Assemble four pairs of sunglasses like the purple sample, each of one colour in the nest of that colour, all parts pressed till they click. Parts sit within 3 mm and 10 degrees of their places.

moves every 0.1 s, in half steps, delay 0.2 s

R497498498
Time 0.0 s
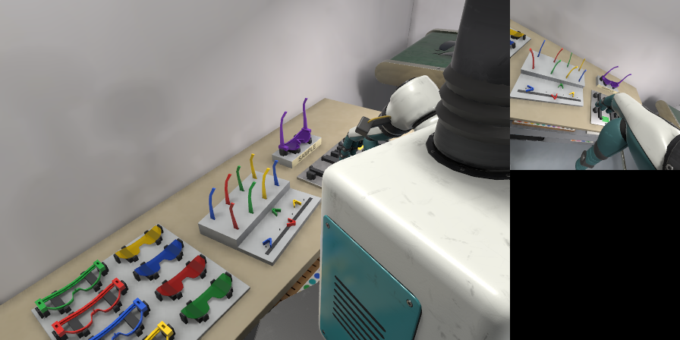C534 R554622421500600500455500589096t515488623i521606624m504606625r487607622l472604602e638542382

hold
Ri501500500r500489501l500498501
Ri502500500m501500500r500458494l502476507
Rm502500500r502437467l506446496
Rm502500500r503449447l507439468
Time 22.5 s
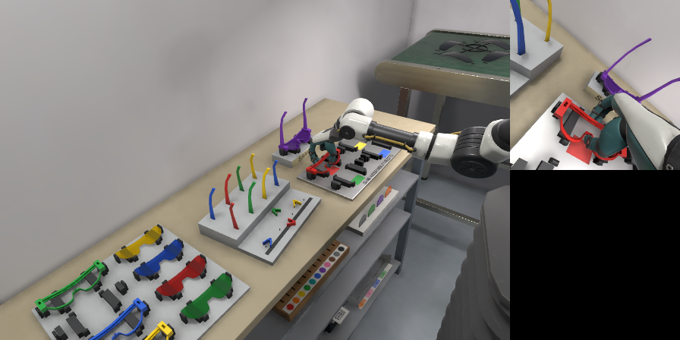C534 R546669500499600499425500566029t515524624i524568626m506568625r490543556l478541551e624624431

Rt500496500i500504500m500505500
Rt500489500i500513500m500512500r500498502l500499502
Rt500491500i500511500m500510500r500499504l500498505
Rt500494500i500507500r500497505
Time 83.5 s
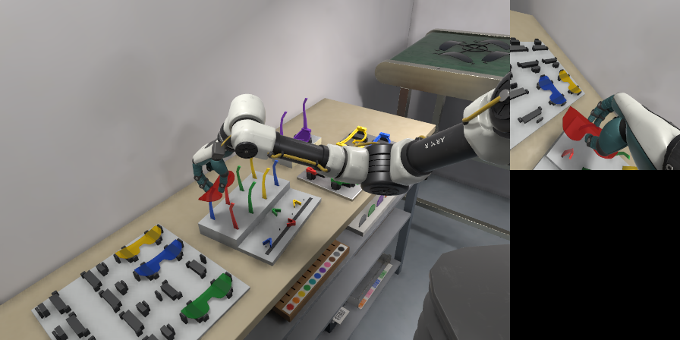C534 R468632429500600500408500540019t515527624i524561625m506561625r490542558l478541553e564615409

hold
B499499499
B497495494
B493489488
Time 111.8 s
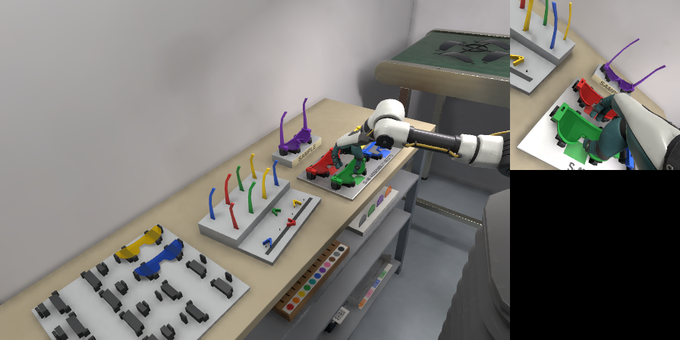C534 R562665485500600500426500567042t514518624i524575625m506575625r490541561l478541554e649625427

Rl501499503
R504496493r500500502
R510494487r500500502
R517496482r500500502
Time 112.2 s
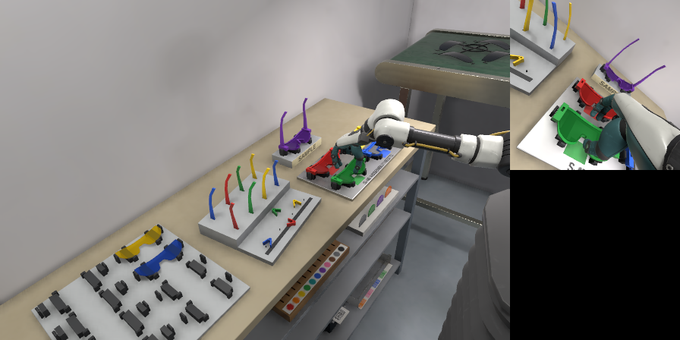C534 R562665485500600500426500567043t514518624i524576625m506576625r490541563l479539558e649625427

R521498480
R521498480r500499501
R518498481r500499501
R510498487
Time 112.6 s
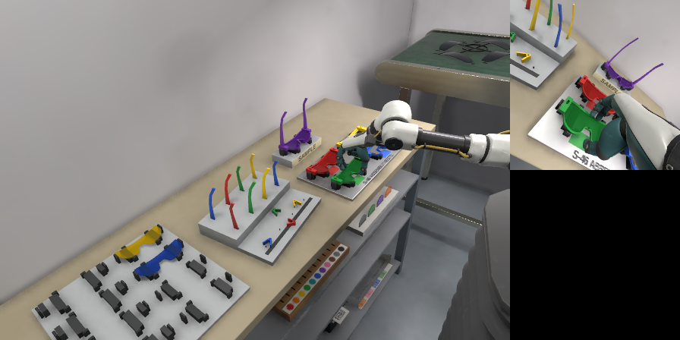C534 R566664482500600500426500567043t514518624i524576625m506576625r490541565l479539559e654624426

R503498495
hold
hold
hold
R499506497
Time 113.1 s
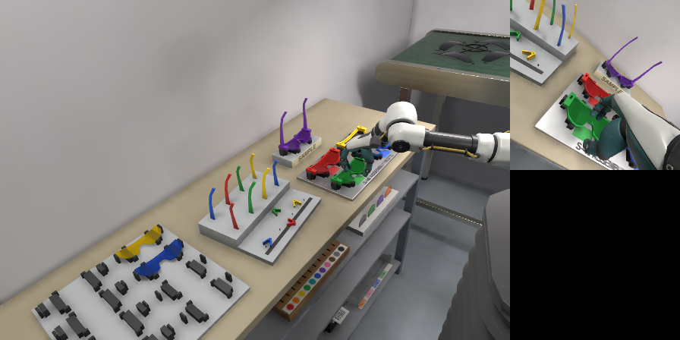C534 R568665480500600500426500567043t514518624i524576625m506576625r490540566l479539559e658623426

R500516496
R500520496
R501522498
R504532498
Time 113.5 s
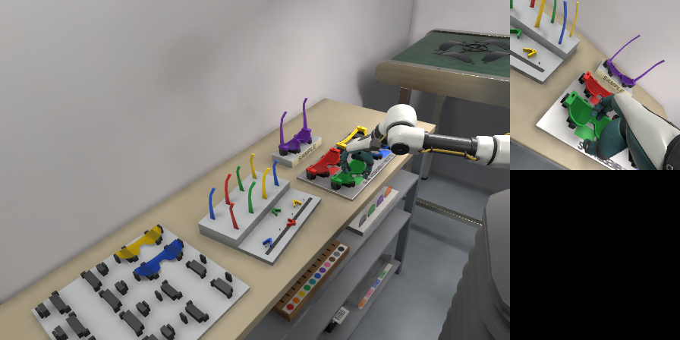C534 R568666480500600501426499567043t514518624i524575625m506575625r490540566l479539559e658624425

R505538496
R507538497
Ri500503501m501503501
Ri500504502m501504502
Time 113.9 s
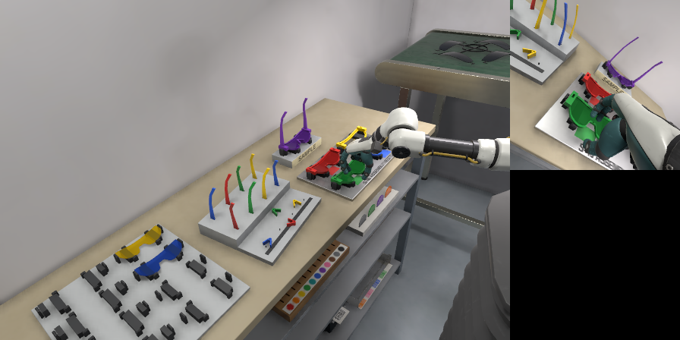C534 R568667480497600503426495567041t514518624i523573624m506573624r490540566l479539559e658625424

R508536495m501505502
Ri501506503m501506503
hold
R508534495i501507502m501506502
R507516497i502508502m501507502
R504492498
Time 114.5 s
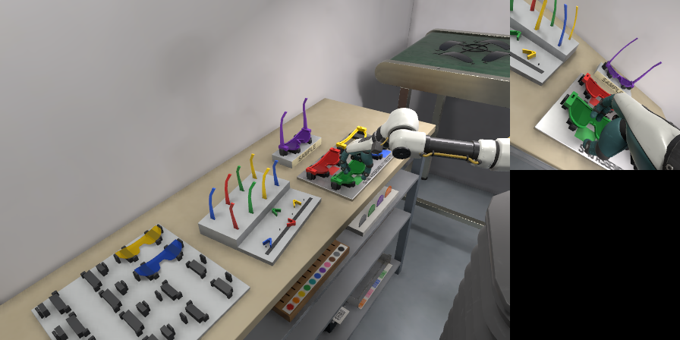C534 R568667480496600503426495567041t514518624i523573625m506574625r490540566l479539559e658625424

R500462500i501507501
R496432500i500502500
R498402496i499497499m499497499
R498386496i499495499m499496499
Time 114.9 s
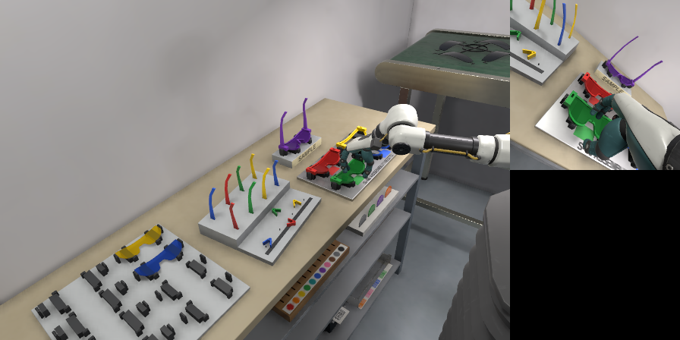C534 R568664480499600501426499567048t514518624i525580627m507580627r490540566l479539559e659623427

R489380503498502499500m499496499
R474386512498508499500
R454414526500514500500
R437440535500518500500
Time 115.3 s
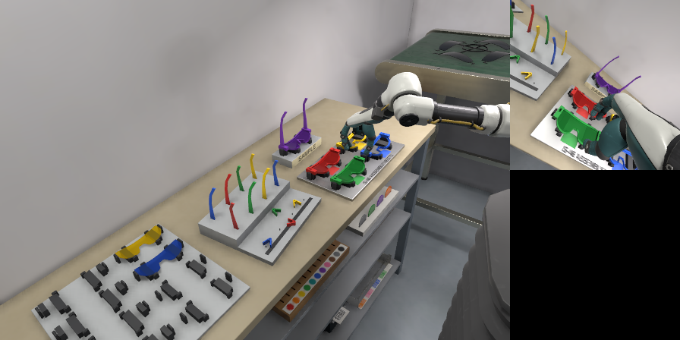C534 R567642480500600500426500568044t514518624i524576626m506577626r490540566l479539559e661610440

R426458542500522500500
R411464552501528498500
R402470556501532498500
R401474553501530498500
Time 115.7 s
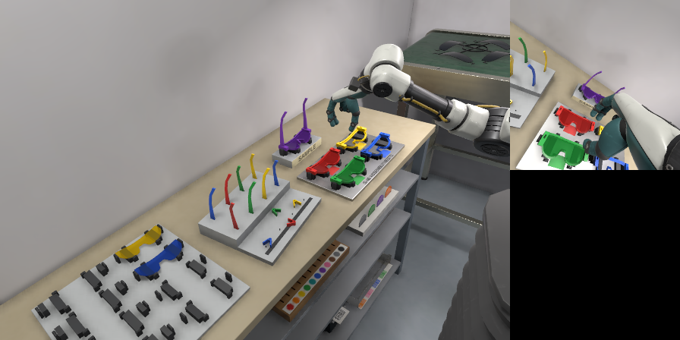C534 R556627488499600500436500577044t514518624i524576626m506576626r490540566l479539559e635617438

R412476550503528499500
R434480537503522499500
R459486522503514499500
R483494509
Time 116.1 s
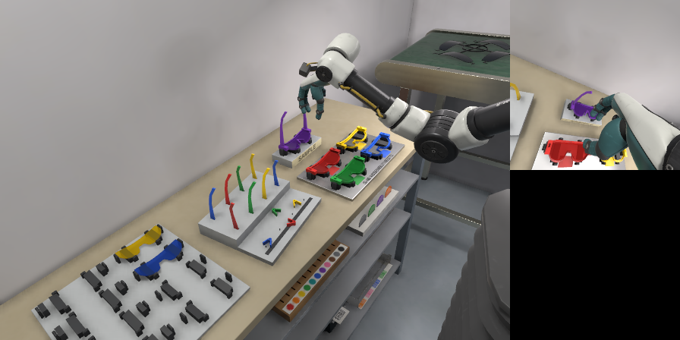C534 R535621500500600499454501589043t515518624i524576626m506576626r490540566l479539559e599610432

R497498501
hold
hold
hold
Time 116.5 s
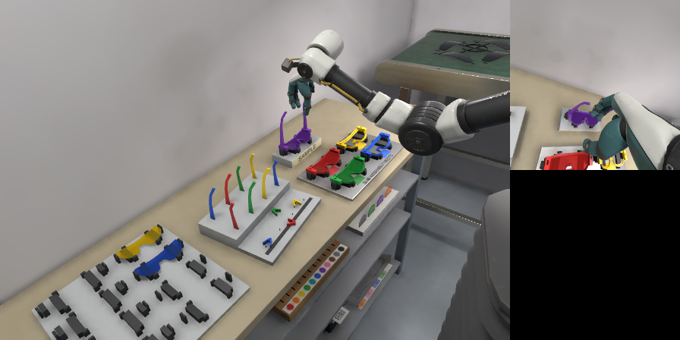C534 R529620504500600499460501592043t515518624i524576626m506576626r490540566l479539559e592605431

hold
B503502503
B509507510
B517513519
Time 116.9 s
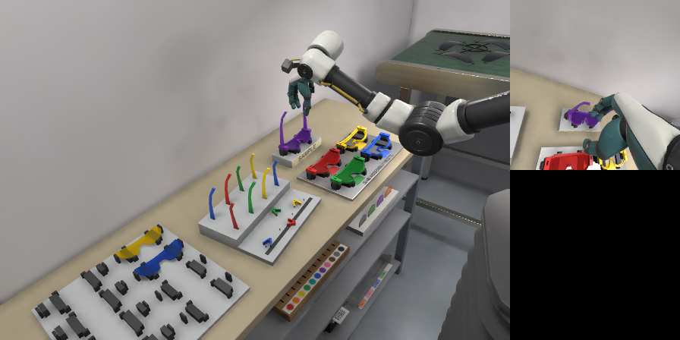C534 R529620503500600500460500592043t514518624i524576626m506576626r490540566l479539559e592605431

B524518527
B530523534
B535527539
B539531544
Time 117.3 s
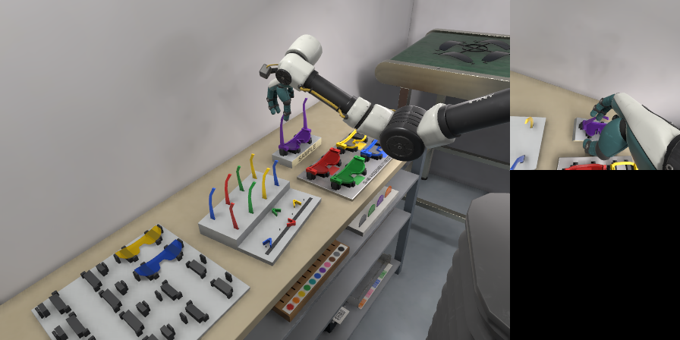C534 R509620495500600500454500589043t514518624i524576626m506576626r490540566l479539559e578605427

B541533547
B542534549
B542533548
B540532546
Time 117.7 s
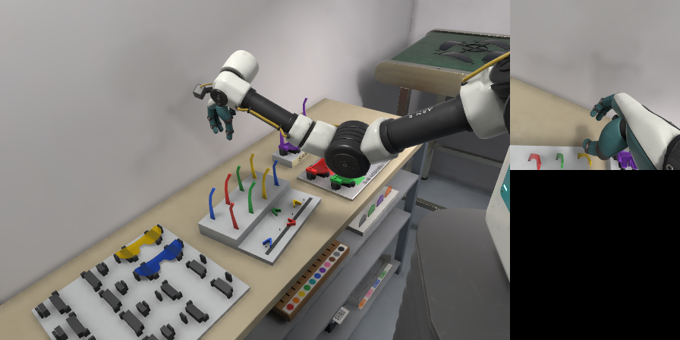C534 R466620472500600500442501582043t515518624i524576626m506576626r490540566l479539559e547605415

B538530543
B533526538
B528522532
B521516525
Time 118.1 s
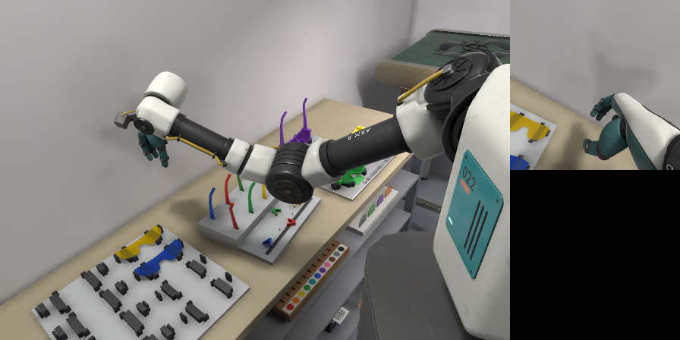C534 R428620444501600500432501573043t515518624i524576626m506576626r490540566l479539559e515605398

B514511517
B507505508
hold
hold
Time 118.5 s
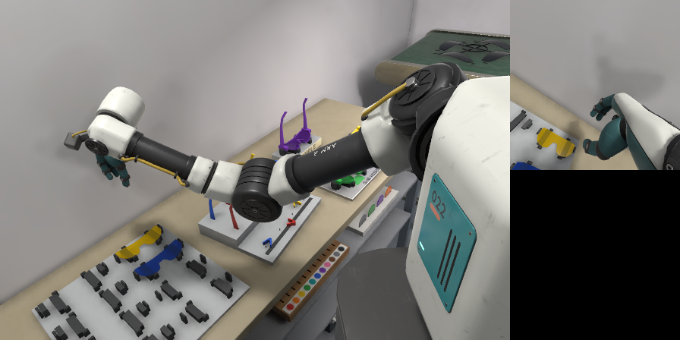C534 R411620428501600500427501568043t515518624i524576626m506576626r490540566l479539559e499606387

hold
hold
hold
hold
